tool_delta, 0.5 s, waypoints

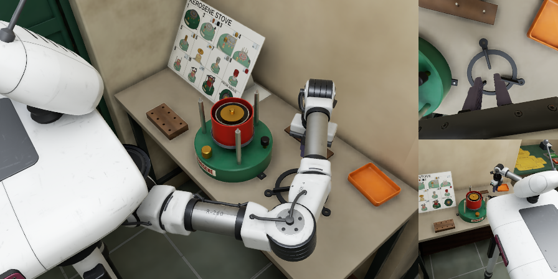R 215 853 720, 0 100 0, 89 0 -45, 22. Base. Camera 1773, -6 73 68, 100 8 0

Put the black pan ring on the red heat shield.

R497501602500500498500 B500500500
